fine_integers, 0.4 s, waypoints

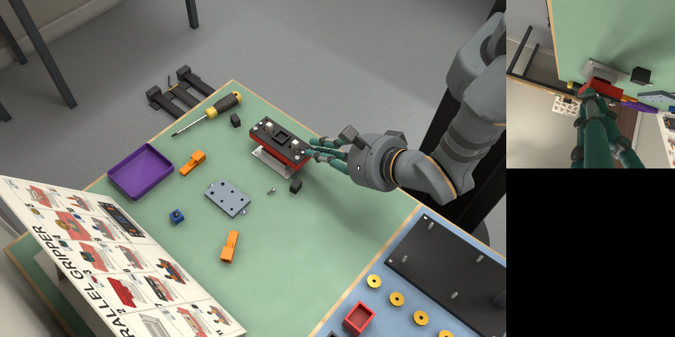R 361 -226 80, -5 -84 -55, 44 47 -77, 14. Base. Camera 840 80 809, -40 -41 -82, -69 73 -3
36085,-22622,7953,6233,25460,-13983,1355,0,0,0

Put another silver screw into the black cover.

35951,-23078,10126,1506,27618,-13666,1032,0,2,-1
